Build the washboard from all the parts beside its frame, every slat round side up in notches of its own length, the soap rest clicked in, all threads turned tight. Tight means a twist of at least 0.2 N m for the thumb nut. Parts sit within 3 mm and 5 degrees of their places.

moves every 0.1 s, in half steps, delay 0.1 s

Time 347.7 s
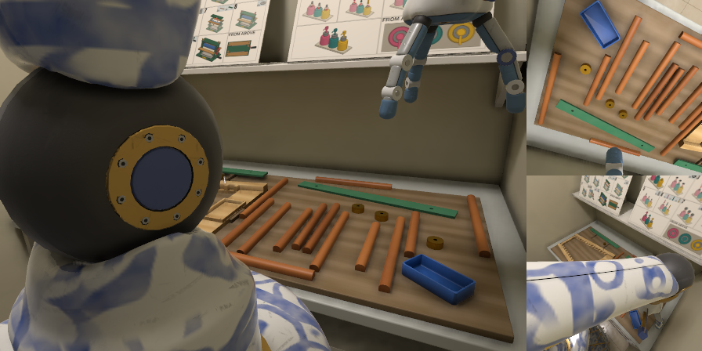C519 R552518360500600501414500551142t500418647i571541647m429541647e494433308

hold
R491510509t500506500i495497500m505497500
R477524522t500512500i490494500m510494500
R469534528t500511500i490494500m510494500
R466536529t500509499i491495499m509495499
R474526522t500506500i491495500m509495500
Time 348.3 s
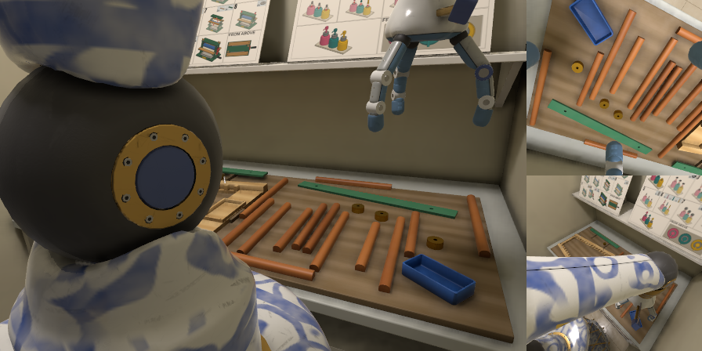C519 R546525365500600500414500551121t500431647i559534647m440534647e494433310

R488512509t500505500i490495500m510495500
Rt500506500i490494500m510494500
Rt500507500i490494500m510494500
Rt500508500i490494500m510494500
Rt500508500i490494500m510494500
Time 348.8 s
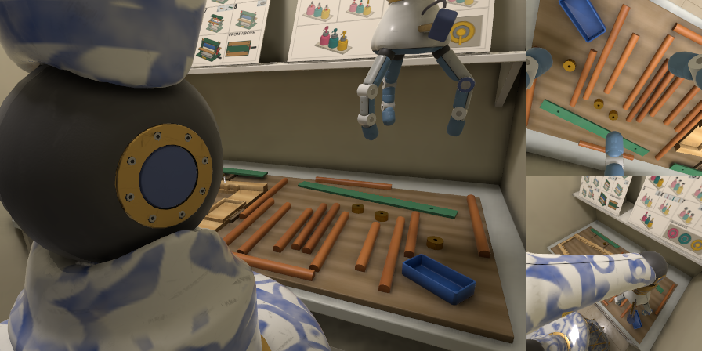C519 R544526366500600501414500551096t500439647i547527647m453527647e494434310

Rt500508500i490494500m510494500 B501504501
Rt500508500i490494500m510494500 B503513503
Rt500509500i489494500m511494500 B505524506
Rt500510500i489494500m511494500 B506534508
Rt500512500i489494500m511494500 B508542510
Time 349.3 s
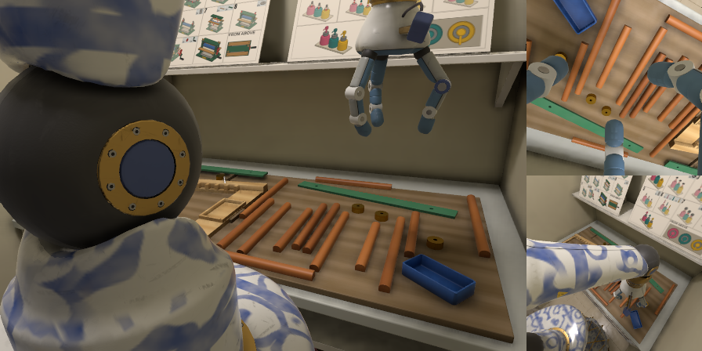C519 R538526372500600501413500550065t500452647i532518647m468518647e490434314

Rt500512500i490494500m510494500 B509548511
R499500502t500512500i495497500m505497500 B510554513
Rt500513500i496498500m504498500 B510556514
Rt500508500i497498499m503498499 B511557514
Rt500513495i481489491m519489491 B511555513
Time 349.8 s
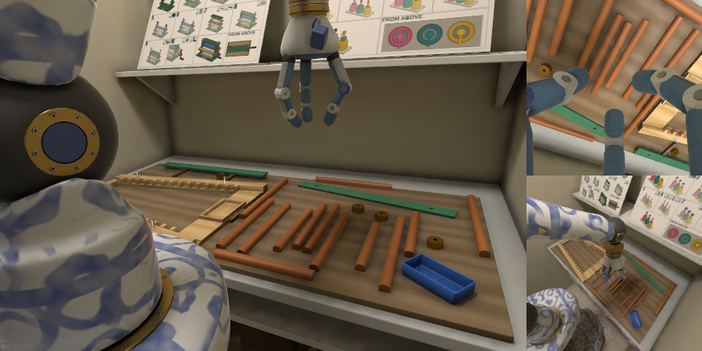C519 R510526395500600501411500546034t500472647i521512647m479512647e464434336

Rt500503500i499500500m501500500 B510551512
Rt500508497i492495496m508495496 B508545511
Rt500498502i509505504m491505504 B507537509
B505527506
B503517504
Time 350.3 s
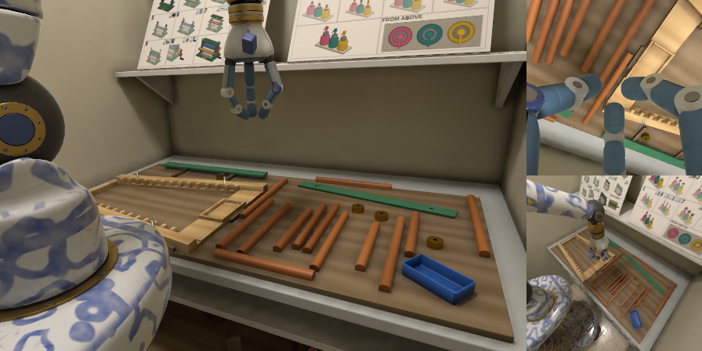C519 R489526412500600500409500542025t500478646i517510646m483510646e445434351

hold
hold
hold
hold
hold
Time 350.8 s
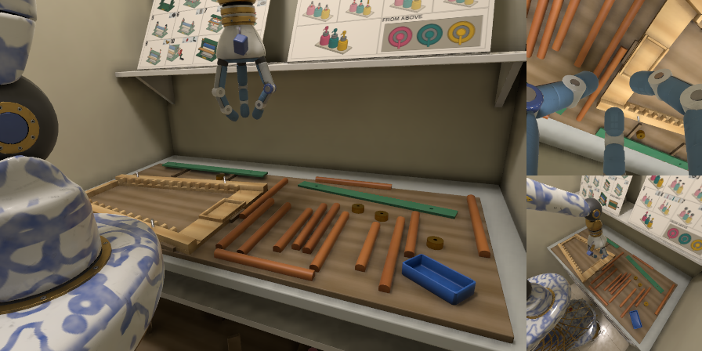C519 R488526412500600501409500542030t500476646i520512647m480512647e443434351

hold
hold
R502504501500502500500
R507516499500514500500
R516540500498532499500
R524564497498552499500
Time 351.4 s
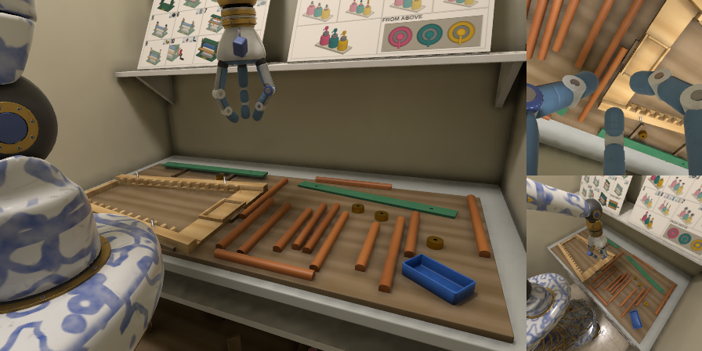C519 R488528413500600501411500546030t500476646i520512647m480512647e444434352

R528584495499568497500e541516529
R526596489499578497500e551520528
R524600486501580498500e553524529
R518594485503576499500e547524526
R512580486503568499500e541522520
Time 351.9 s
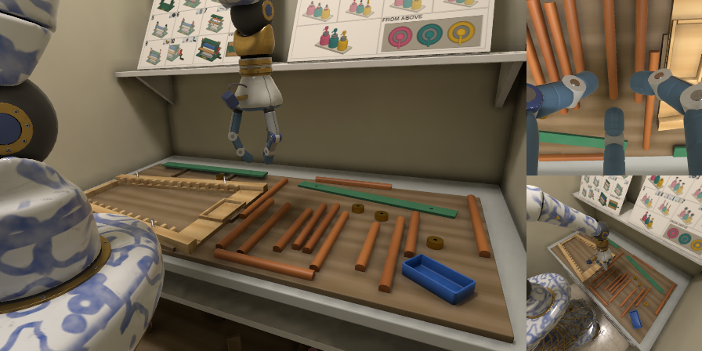C519 R495550411501600499453501588030t500476646i520512647m480512647e455439360

R507560488502552501500e533518515
R502536492502532501500e520512509
R499514497e508504502
R498502499501504498500
hold
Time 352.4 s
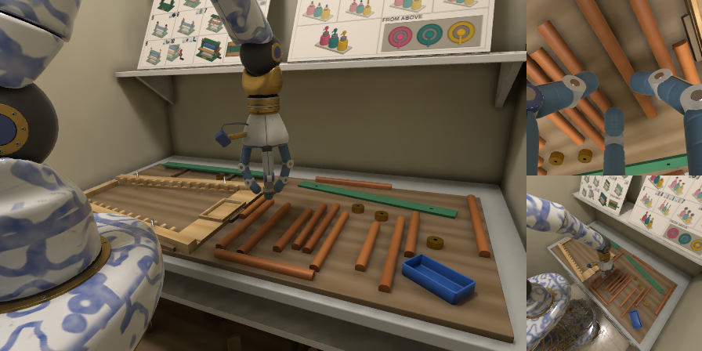C519 R497564408500600500492500600030t500476646i520512647m480512647e462443364

R500500500500500500500
R500504500
R500526500
R500552500
R500564500
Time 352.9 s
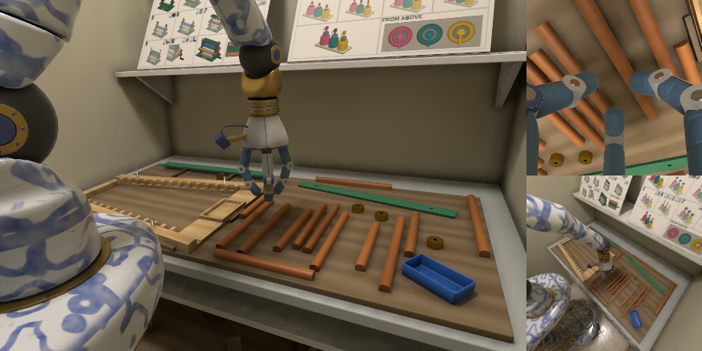C519 R497567408500600500492500600030t500476646i520512647m480512647e465445367

R501562498500498500500
R501538498
R501514498500500500500
hold
hold
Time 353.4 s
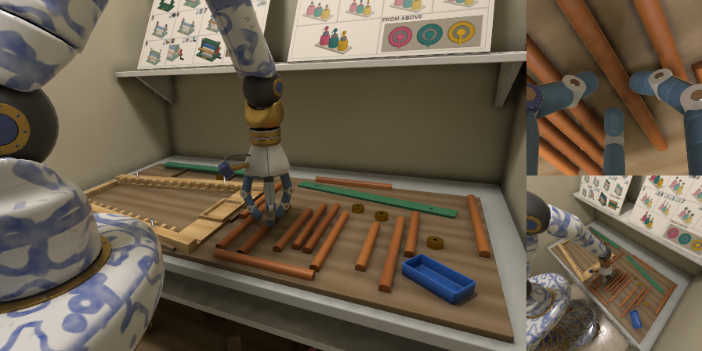C519 R497578408500600500491500600030t500476646i520512647m480512647e469449371

R500508500
R499520502
R502524501500502500500
R502522501
R500514500
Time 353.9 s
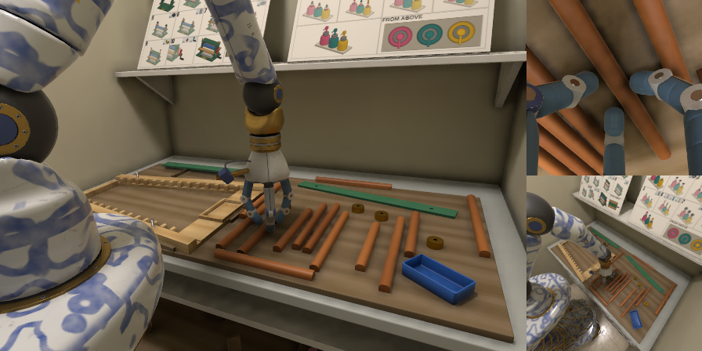C519 R497582408500600500492500600030t500476646i520512647m480512647e471452373

hold
Rt500502500i497499500m502499500
Rt500504500i496498500m504498500
Rt500504500
Rt500504500i496497500m504498500
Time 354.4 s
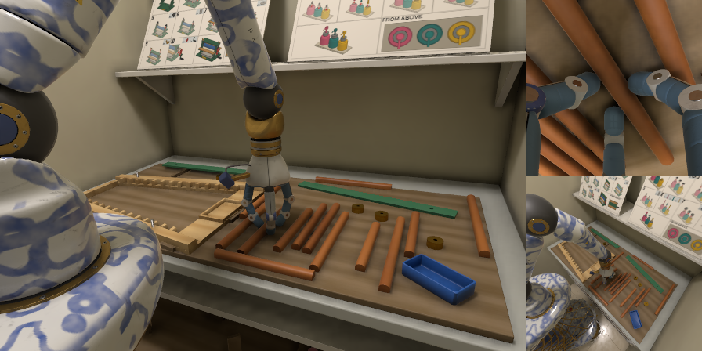C519 R497583409500600500492500600026t500479646i518511647m482510647e471452373

Rt500504500i498499500m504498500
Rt500501500m501499500
Rt500501499i497498498m503499498
hold
Rt500503499i495497498m503499499
hold
Rt500502500
R500498500
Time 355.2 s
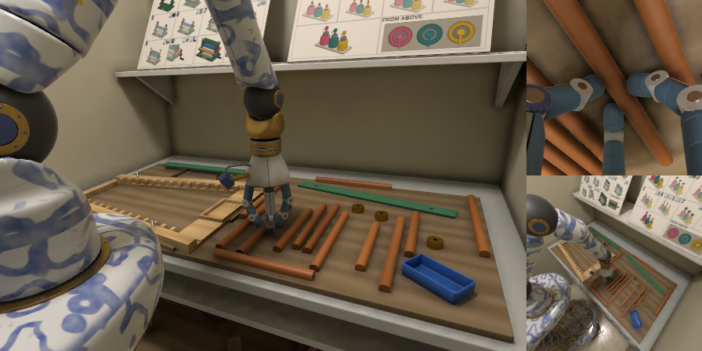C519 R497583408500600500492500600020t500483646i517510646m485508646e471452373

R494474503
R480448512
R442442535
R405454557
R384472571
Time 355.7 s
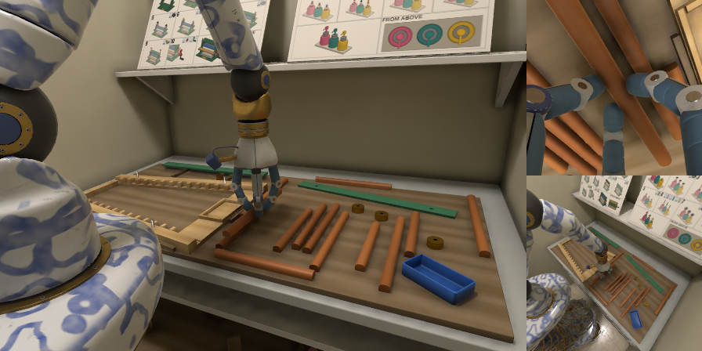C519 R485573415500600500492500600020t500482646i517510647m485508646e461446372

R378486573m503501499
R378496573
R380502574
R379508575
R381514572
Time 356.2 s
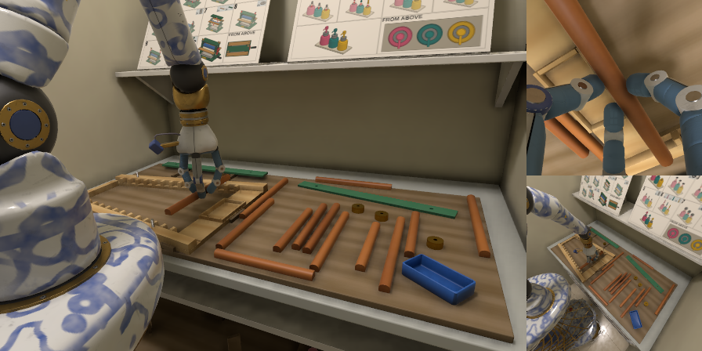C519 R456571432500600500492500600020t500482646i517510647m485508646e448446380

R393522562
R413526551
R450518530
hold
Rm502499499
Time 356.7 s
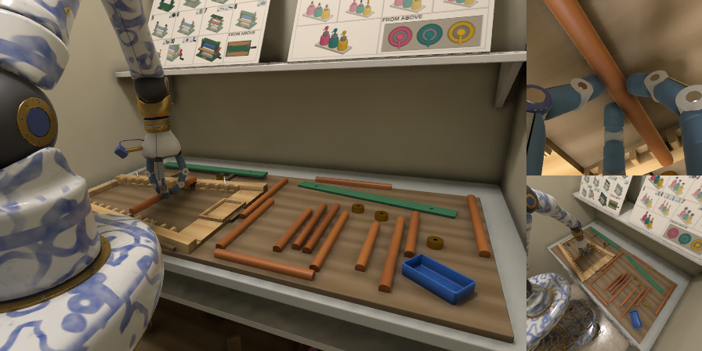C519 R434576445500600500492500600020t500482646i517510647m485508646e437453391

R503498499
hold
hold
hold
R502498501
hold
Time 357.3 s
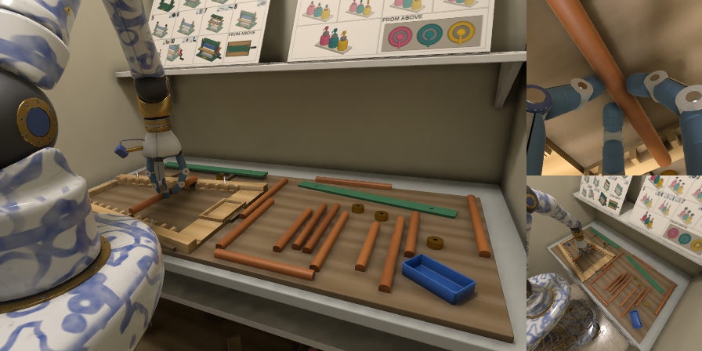C519 R435576445499600500492500600020t500482646i517510647m485507646e438453391

hold
Rm503501499
hold
R500504500500498500500
R498514499500496500500
R498522499500494500500
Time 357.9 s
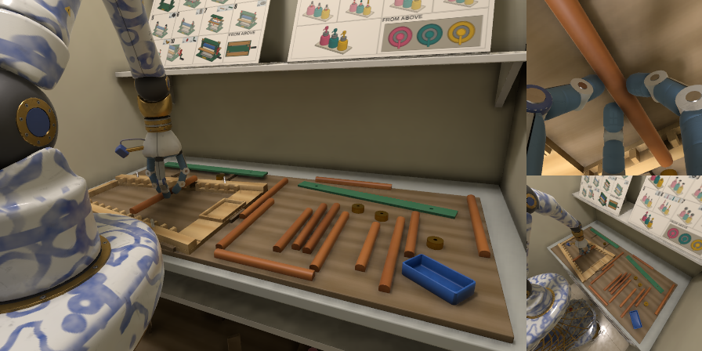C519 R435576445499600500492500600020t500482646i517510647m485508646e438453391

R498524499
R499518497t500501500i498498499m501500500
R501508498t500499500i500499500m500500501
Ri501500500m499501500
Rt500497500i501501500m498501500
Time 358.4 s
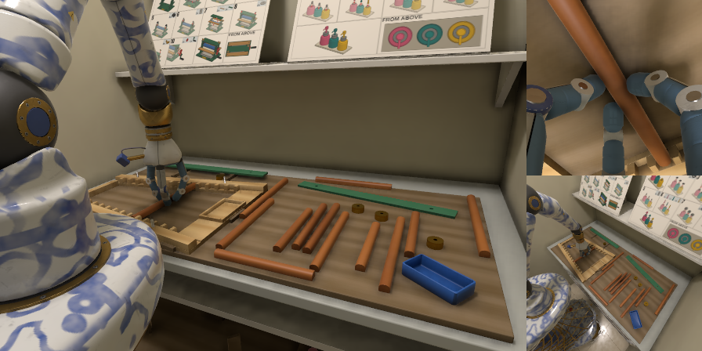C519 R434581445499600500489500599020t500483646i518510647m485507646e438455394

Rt500497500i502501500m497502500
Rt500497500i502501500m497502500
Rt500498500
Rt500498500m498502500
R500496500
R500490500i500500499
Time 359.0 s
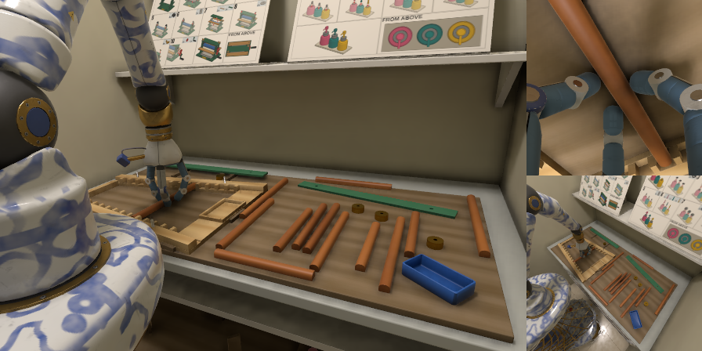C519 R434581445499600500489500599028t500478646i520512647m482510646e438455394

R500490500
Rm499501501
hold
hold
R513468484500490500500
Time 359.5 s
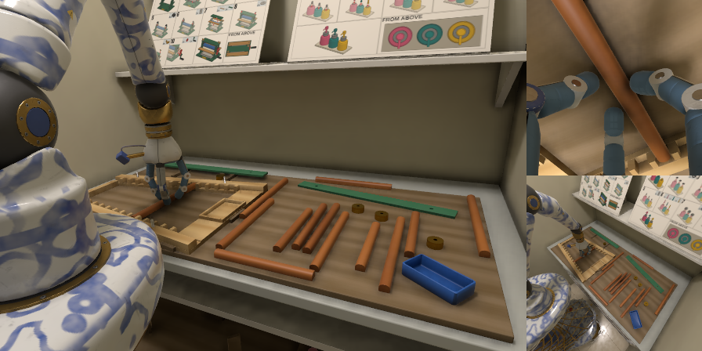C519 R434580445499600500489500599030t500477646i520512646m480511647e438454393

R530442466500478500500t500499500
R551438439500462500500
R568452421500450500500
R578466408499442502500
R580478404497438501500
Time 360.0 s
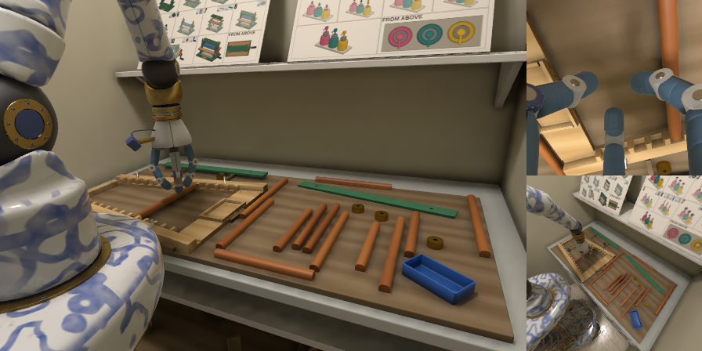C519 R449567428499600501455499589031t500476646i520512646m480512647e446443375

R582486404498436499500
R583492402500436500500
R583498402500438500500
R582504404498438499500
R581508405498438499500
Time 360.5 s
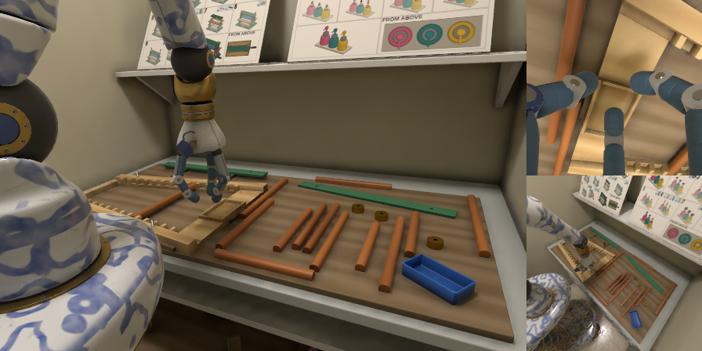C519 R471565403499600501413499550031t500476646i520512646m480512647e454437358

R582514404498438499500
R581524405498438499500
R577534410498442499500
R563548427499454497500
R544556449499466497500
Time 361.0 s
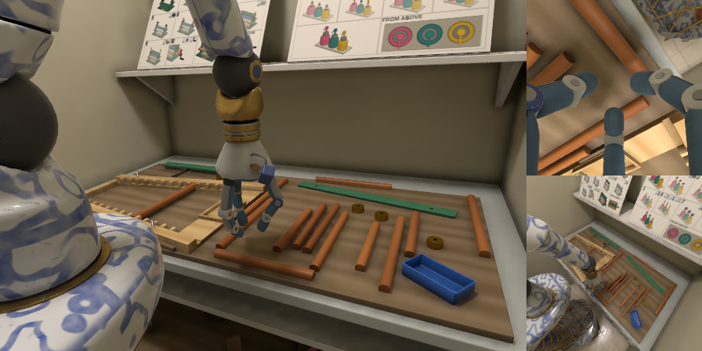C519 R490571381499600500400499504031t500476646i520512646m480512647e463439349

R521538475498482499500
R507514492
hold
R502500501501500498500
R502500501
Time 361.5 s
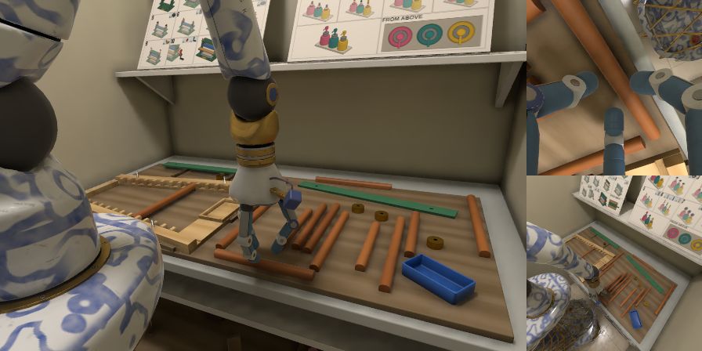C519 R494578376500600500400500492031t500476646i520512646m480512647e471443349

hold
hold
hold
R502510501
R502520501500498500500
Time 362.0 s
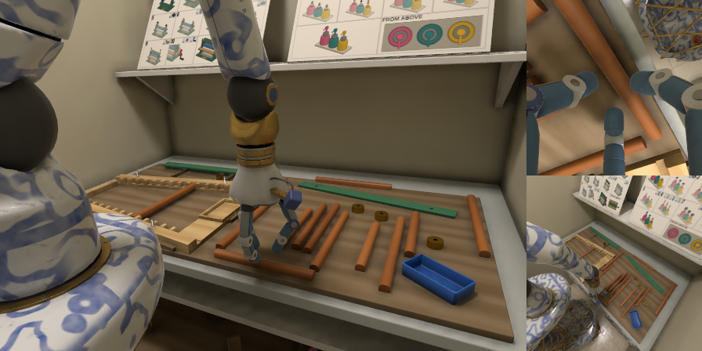C519 R494578376500600500400500492031t500476646i520512646m480512647e471443349

R502524501
R500524500
R500514500
hold
hold
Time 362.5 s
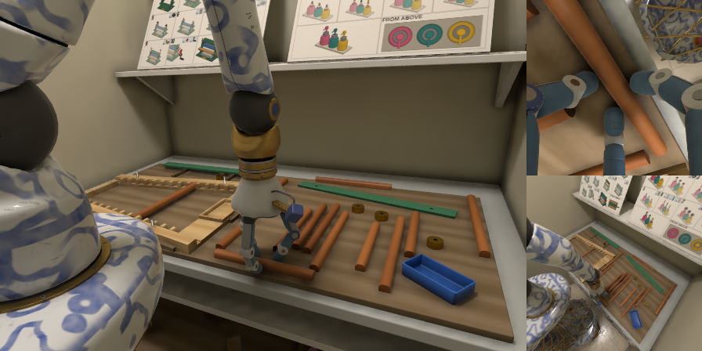C519 R494583377500600500400500492030t500476646i520512646m480512647e475446352

Rt500502500i499499500m502499500
Rt500505500i497498500m504497500
hold
Rt500505500i497498500m504497500
Rt500504500i496498500m504498500
Rt500501499i498499499m503499499
Rt500501499i497499498
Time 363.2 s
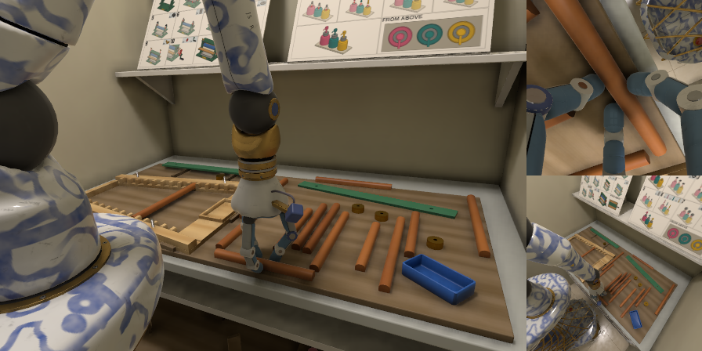C519 R494583377500600500400500492021t500482647i518510647m484509647e475446352

R500502500
hold
hold
R495476504500502500500i498498499
R486452513500508500500
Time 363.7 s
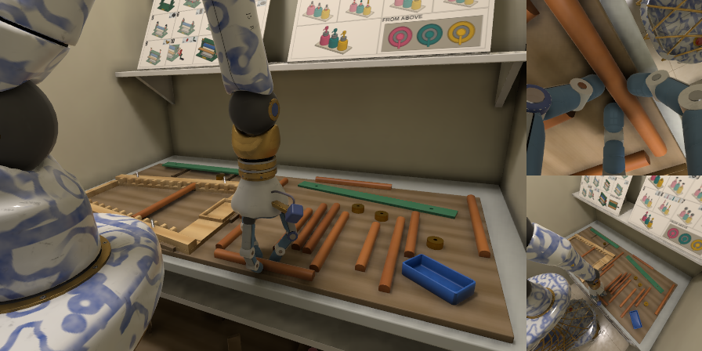C519 R494583377500600500400500492021t500482646i518510646m485508646e475446352

R455446541500524500500
R425456571500538500500
R406468588500546500500
R403478590500548500500
R403486590501548503500
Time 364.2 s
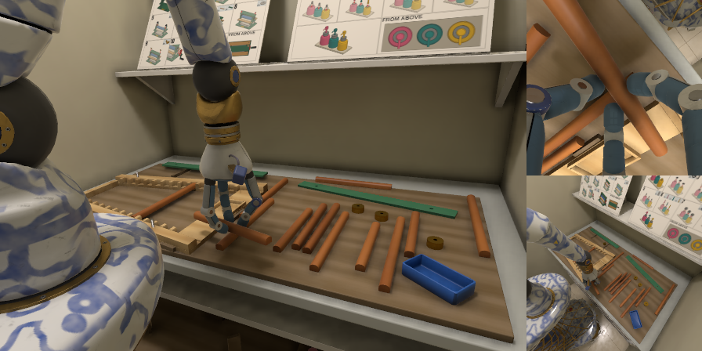C519 R475571394501600500403501525021t500482646i518510646m485508646e457438357

R401492594501550503500
R399494593501550503500
R400496591502550501500
R400498591502550501500
R400500591502550501500
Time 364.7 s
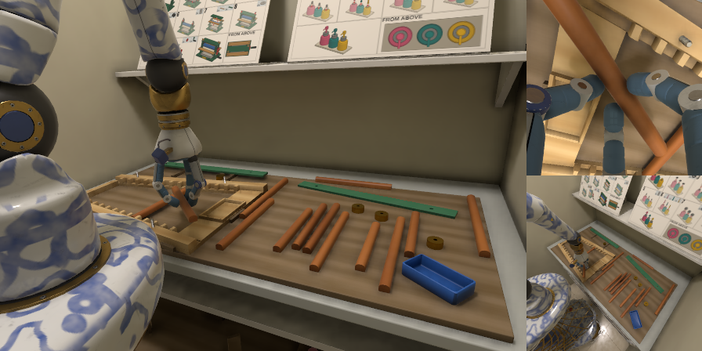C519 R449569418501600500424500565021t500482646i518510646m485508646e445440371

R402502592501548503500
R402504592502548501500
R402506592502550501500
R403508590502550501500
R403512590502548501500
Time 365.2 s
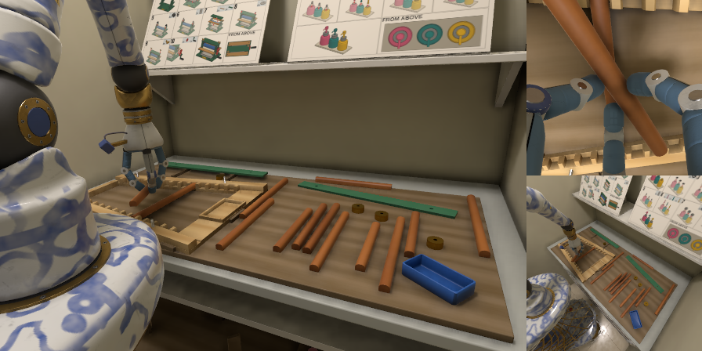C519 R422570442500600500460500592021t500482646i518510646m485508646e432449387

R404518589502548501500
R419528577504542502500
R438534560504532502500
R466522534502518501500
R489508512
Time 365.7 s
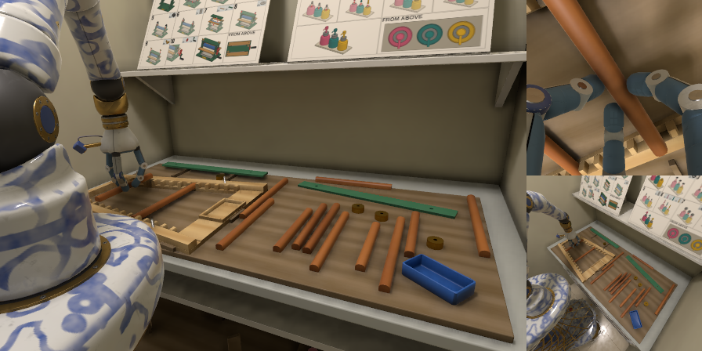C519 R403576459500600500491500600021t500482646i518510646m485508646e419461399

hold
hold
R502508501
R501518503
R501522503
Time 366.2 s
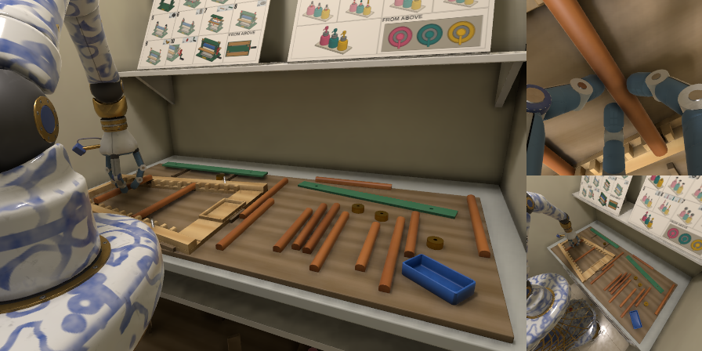C519 R403578459499600500492500600021t500482646i518510646m485508646e419463400

R500520500i498499499
R501512498t500499500i499500500m500501500
Rt500497500i500501500m497502500
Rt500495501i502501501m495503501
hold
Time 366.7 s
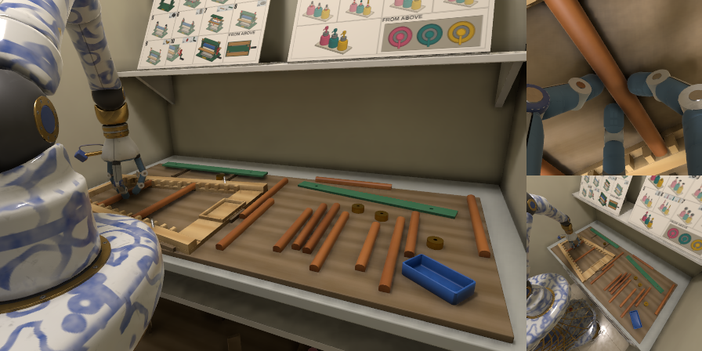C519 R403581459499600501491499600025t500480646i519511646m483510646e419464401

hold
Rt500499500m499501500
R500494500
R500488500
hold
hold
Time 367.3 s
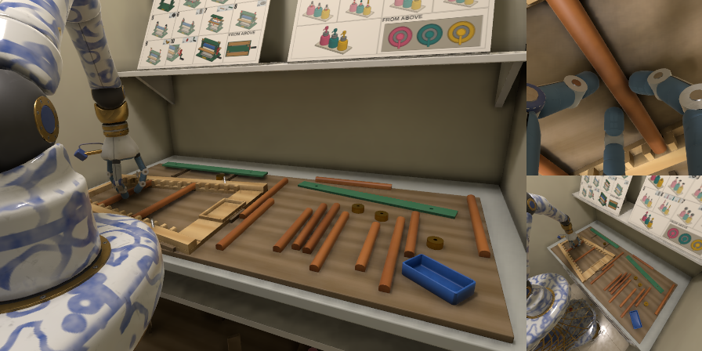C519 R403579459499600501491499600029t500477647i520511647m480511647e419463401

hold
hold
hold
R519468490
R545440477
R575436459
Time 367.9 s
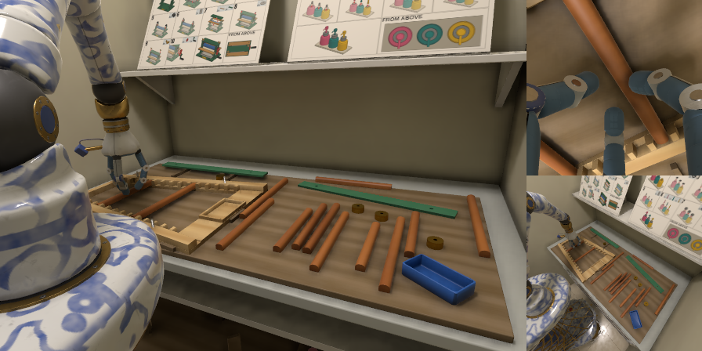C519 R407573457499600501491499600029t500477647i520511647m480511647e422458397

R598454446
R612468441
R616478438
R617486436
R617492436
